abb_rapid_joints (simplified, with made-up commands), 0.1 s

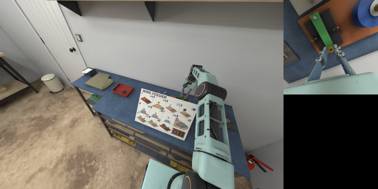R joints 2 75 14 33 -14 73 -161, 728 24 891, 0 0 -100, 22 97 0, 26. Torso joints 404. Base. Camera -5 165 1542, 65 26 -71, 37 -93 0
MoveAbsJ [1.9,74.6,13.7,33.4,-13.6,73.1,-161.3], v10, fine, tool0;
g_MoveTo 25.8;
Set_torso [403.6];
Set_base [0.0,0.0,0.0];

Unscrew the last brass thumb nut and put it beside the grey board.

MoveAbsJ [1.9,74.8,13.7,33.0,-13.7,73.0,-161.2], v20, fine, tool0;
g_MoveTo 0.0;
Set_base [0.0,0.1,0.0];
